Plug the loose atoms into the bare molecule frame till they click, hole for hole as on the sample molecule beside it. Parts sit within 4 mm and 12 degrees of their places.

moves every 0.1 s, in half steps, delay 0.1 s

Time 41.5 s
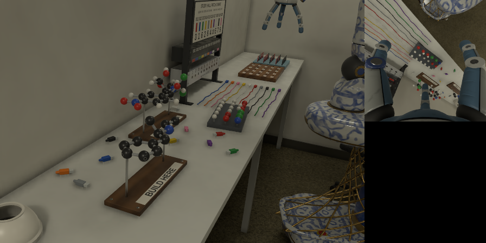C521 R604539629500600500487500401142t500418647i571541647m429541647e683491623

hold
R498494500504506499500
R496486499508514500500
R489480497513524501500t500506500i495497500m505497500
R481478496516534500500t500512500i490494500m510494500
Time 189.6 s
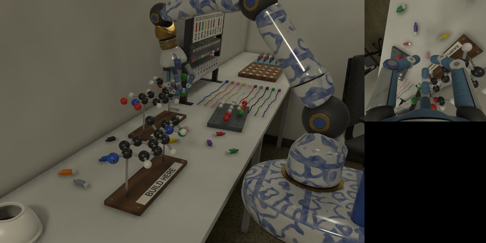C521 R508587548531595506411527536027t500479646i518511646m481511647e549511494

R583516589521522503500
R583520587521520503500
R584526585522520505500
R582532585522520505500
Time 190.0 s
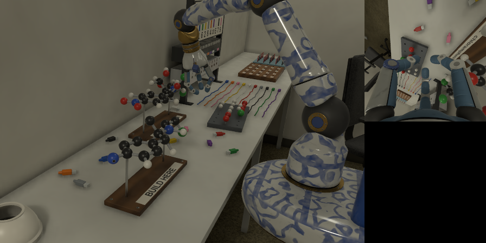C521 R526592567531594515418518554027t500479646i518511646m481511647e555509497

R581540581520520506500
R576546578520520507500
R569550572520518507500
R560552562520516507500
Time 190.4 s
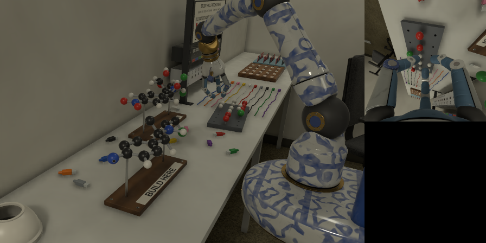C521 R544601585529592524427505568027t500479646i518511646m481511647e558510503

R547550550518514508500
R536548539514510507500
R525540527512508505500
R514534517510506506500
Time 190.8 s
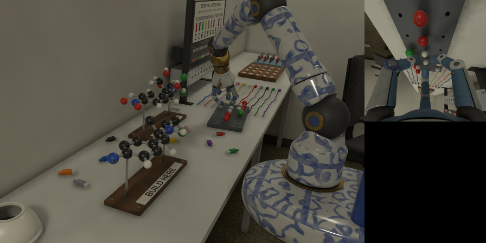C521 R554612596528591532434494575027t500479646i518511646m481511647e559514509

R506520509
R503508503
hold
hold
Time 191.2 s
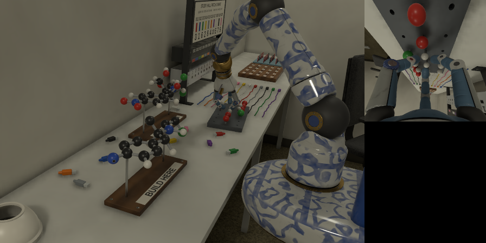C521 R555615598526590535436490576027t500479646i518511646m481511647e558516510

R500506502
R505516505
R506522509
R506522509
R506518507
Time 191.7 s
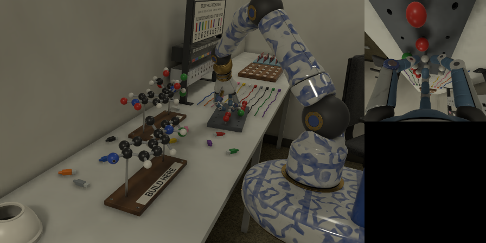C521 R556618599526590535436490576027t500479646i518511646m481511647e558517512

R505514505
R503510503
hold
R500502502
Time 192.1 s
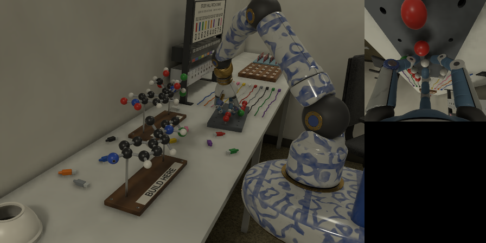C521 R557622600526590535436490576027t500479646i518511646m481511647e557519514

Rt500502500i499499500m503498499
Rt500504500i497498500m505497499
Rm505497500
Rt500504500i497498500m504497500
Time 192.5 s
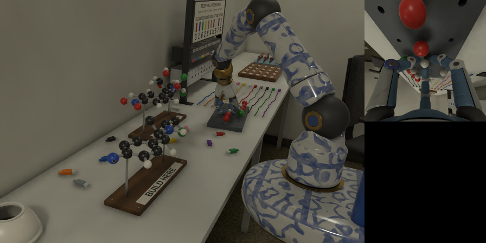C521 R557622600526590535436490576023t500481646i517510646m483510646e557519514

Rt500504500i497498500m504497500
Rt500504501i497498501m505497500
Rt500499500i496498500m500500499
Ri498499500m500500499
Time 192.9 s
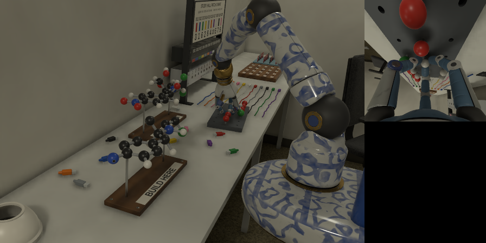C521 R557622600526590535436490576016t500484647i514508647m487508647e557519514

R500500500t500506497i494497497m508495496
Rt500511496i490494494m513492494
Rt500511495i489493493m514492493
Rt500510496
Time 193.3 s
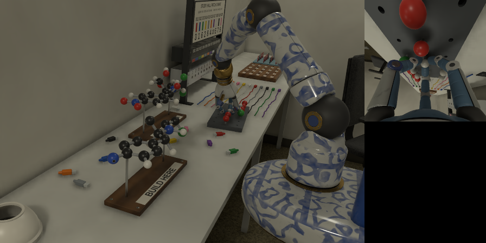C521 R557622600526590535436490576014t500485646i512507647m487508647e557519514

hold
hold
R500488500i489494494
R500476500
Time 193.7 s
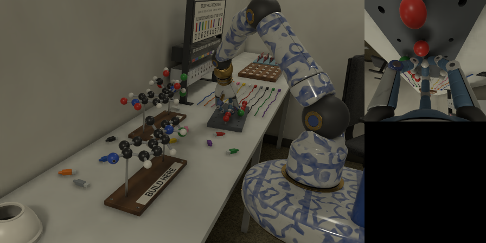C521 R557622600526590535436490576013t500485647i512507646m488508647e557519514

R497466497496498501500
R494456491490496502500
R482446478482492504500
R468440462475488506500t500510495i488494493
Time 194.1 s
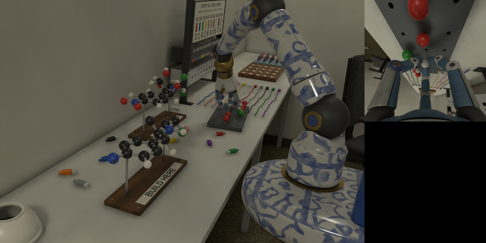C521 R557615599525591532434491575013t500485647i512507646m488508647e560516512

R457440449469484507500t500512494i487493492m515491491
R448444438467482508500t500513493i485492491m516490490
R445450433467480510500i485491491m517489490
R442456430467480510500
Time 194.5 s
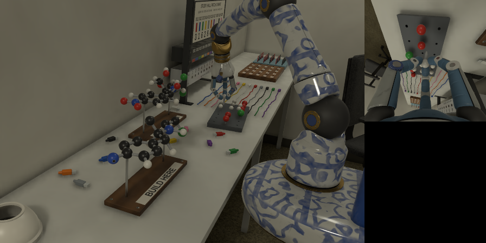C521 R547602588517597515426503568013t500486646i512507646m488508647e565511509

R440462428467480510500
R437468427467478510500
R437472425468476512500
R439476424470476511500
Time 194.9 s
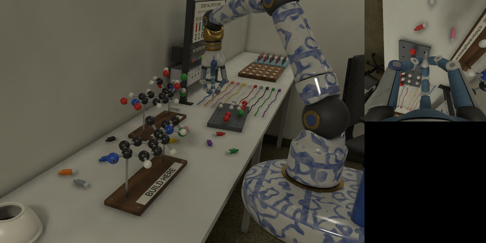C521 R534593572509599494416511553012t500486646i512507646m488508647e566510508

R439480424470478511500
R436486423470478513500
R436490423470476513500
R436492423470476513500
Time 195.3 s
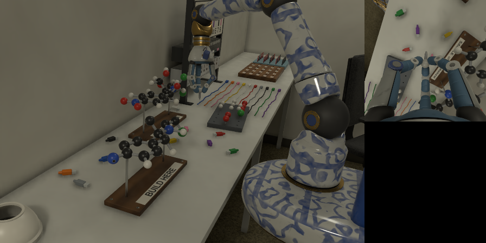C521 R520589555503597474407512535012t500486646i512507646m488508647e564510507

R436496423470476513500
R436498421470478513500
R436502421471478515500
R438506420471478515500
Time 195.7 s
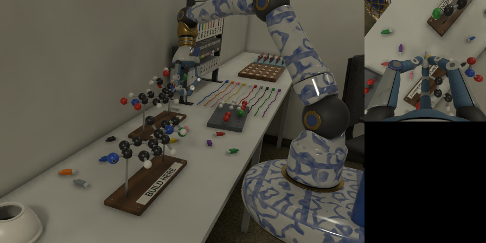C521 R506587537501589454402509515012t500486646i512507646m488508647e560513509

R440508420469478516500
R440512422469480516500
R442516419471482515500
R441518418471482515500
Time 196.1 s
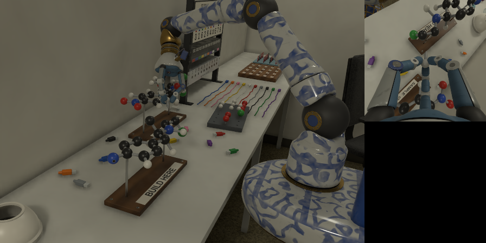C521 R492588519501577436400499497012t500486646i512507646m488508647e554520512

R443520417469482516500
R447524416467484516500t501513494i485492492m517489489
R453526415468486514500
R459528417470488513500
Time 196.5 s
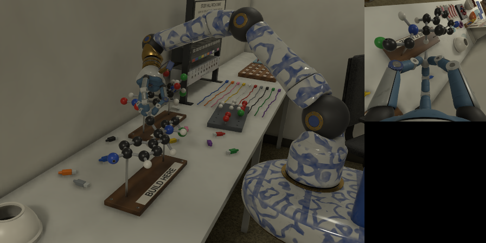C521 R480592500503560420402485485012t500486646i512507646m488508647e545529514

R472526425472492513500
R482520434478494510500
R494512448483496508500
R499506461489498505500t501511495i487494493m515491491
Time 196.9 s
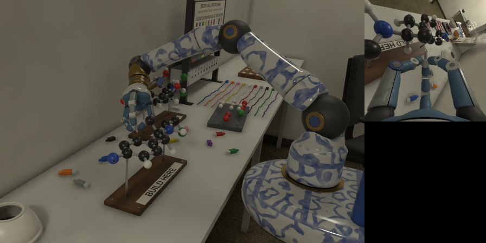C521 R473597483505543410405474482013t500486646i512507646m488508647e539538515

R501502479494500501500t501509496i490495495m513492493
R502502493498500500500t501509496
Rt501510496
Rt501510495
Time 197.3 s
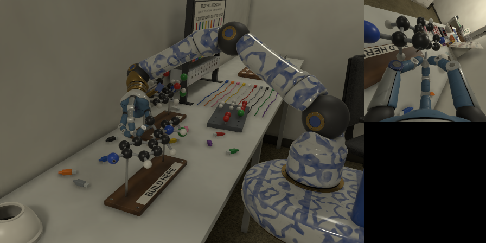C521 R473598477505538408406471482013t500485647i512507646m488508647e539538515

hold
R502500493496502499500
R505502486494504499500
R503502489496504499500
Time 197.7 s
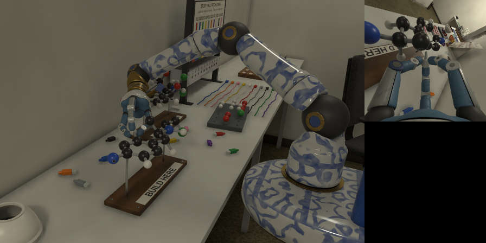C521 R473598477505537407406470483013t500486646i512508646m488508647e539538515

R502500493
R502500493
R502498493
R502498493e503500505
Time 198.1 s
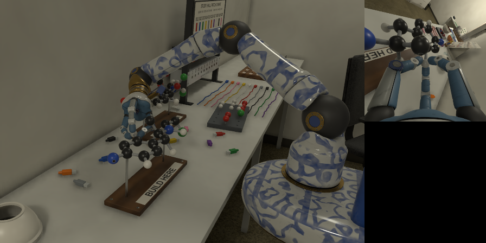C521 R474598475503535406406471486013t500486646i512508646m488508647e540537515

R502500493
hold
Rt501509496i489495494
hold
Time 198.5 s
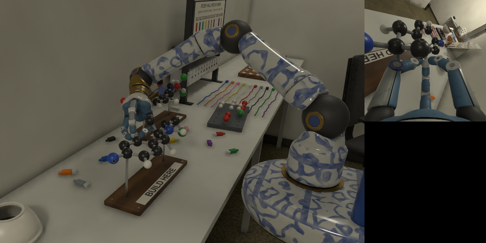C521 R474598474503535406406471485013t500486646i512508647m488508647e540537516

hold
R502500491t501516491i481490488m522487485
R506500482t501525484i471484477m532481473
R507498478t501529480i466481471m536478466
R507498476t501531477i464479466m539476460
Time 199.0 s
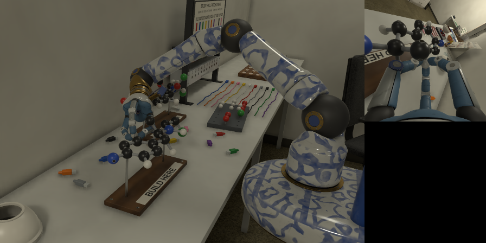C521 R475599473503535406405471486011t500487645i511508645m489508646e541536516

Rt500534474i462476459m541475456
R506498480t500535473i461475457m542474454
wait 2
R503498487
R501498494
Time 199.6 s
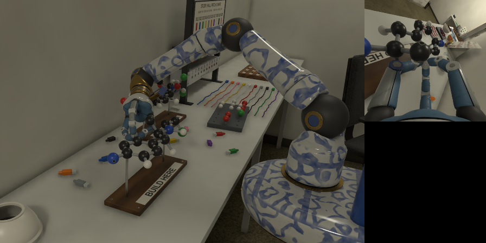C521 R475599472502536407405471486010t500488645i510508645m488508646e541535515

R500498500
R497498505
hold
R499498502
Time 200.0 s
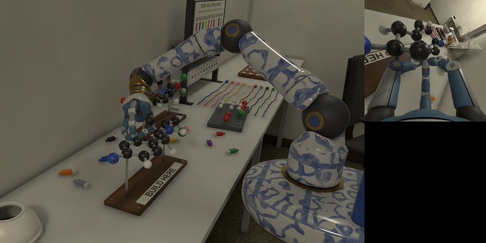C521 R475599473504535407406471485010t500487645i510507645m489508646e540537515

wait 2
R499498502t500520488i476486482m526484481
R500498500t500500499i499500500m501500500
Rt500499500i501500500m499500500
R500500500t500499500i501501500m499501500
Rt500499499i501501499m499501499
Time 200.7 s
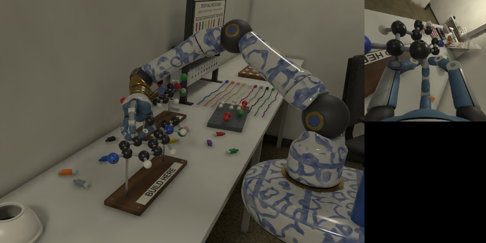C521 R474598473503535406406471486015t500484646i513508646m487509647e541537516

Rt500499499i501501499m499501499
Rt500497499i503502499m497502499
Ri502501500m498501500
R500496508t500498501m497502501
R500492518t500499501i502501501m498501501
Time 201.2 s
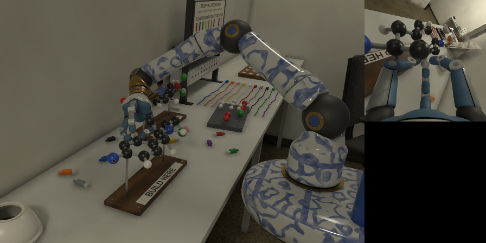C521 R474598473504535406406471485021t500481645i515510645m484510646e540537516

R499488529504500499500t500498501i502501501m498500500
R499484539508500498500i503501501m498500500
R505476554515502494500i502500501
R511470569522504490500
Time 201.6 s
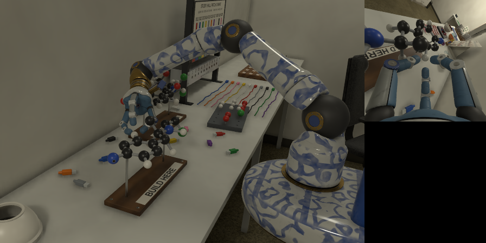C521 R474596480504539408405473484026t500479646i517511646m482511646e541537516

R521464586532506488500
R534462599542510486500
R546466606543516483500
R554470606543520483500
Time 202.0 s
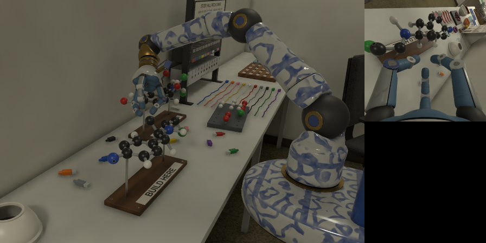C521 R480589501502562421402486486027t500479646i518511646m482511646e546529514

R560480605545522483500
R566486601545522483500
R570492602543524483500
R572500602541528484500
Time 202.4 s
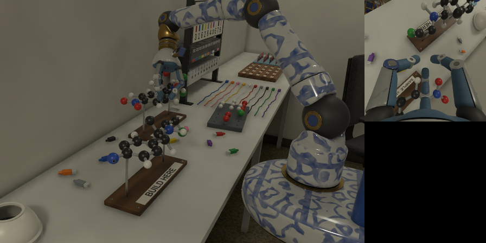C521 R494585524500584445400501501027t500479646i518511646m481511646e555518510

R572506602541530484500
R572510602542530486500
R571516600542530488500
R573520600542530488500
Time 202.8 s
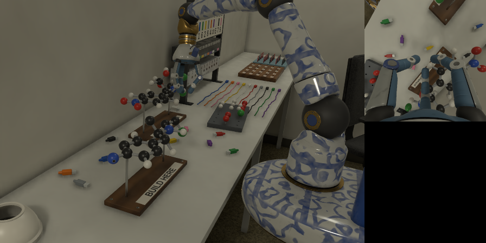C521 R510587548500596473404507526027t500479646i518511646m481511646e562511507

R571526600542530488500
R569530601543532490500
R567536599543532490500
R565540600543530492500
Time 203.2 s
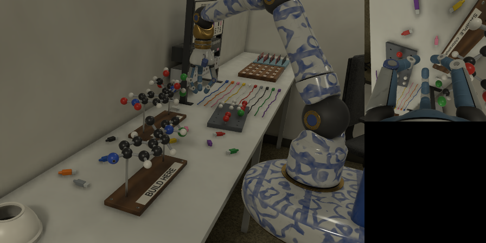C521 R525593570505600503413503550027t500479646i518511646m481511646e565508505

R563546598546528493500
R560550595546528493500
R552550588542524494500
R542552580540520495500
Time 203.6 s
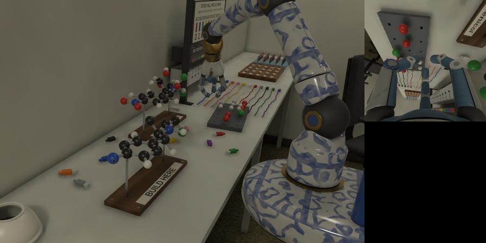C521 R539603592514594531426489566027t500479646i518511646m481511646e563510506

R532550566536516497500
R525546554531512499500
R520538540524508498500
R513532528518506498500
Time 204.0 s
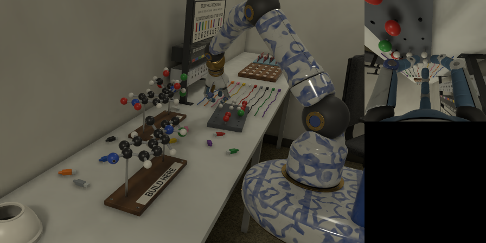C521 R547613607521584551434474570027t500479646i518511646m481511646e555517509

R506520515512504499500
hold
hold
R500502498
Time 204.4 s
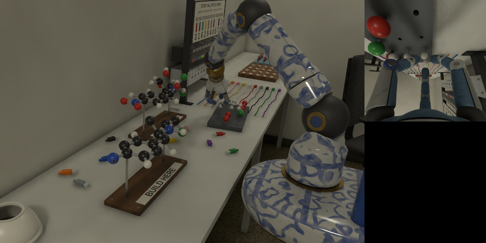C521 R548616610522580556435470570027t500479646i518511646m481511646e550521510

hold
R501506504
R506514507
R507520511
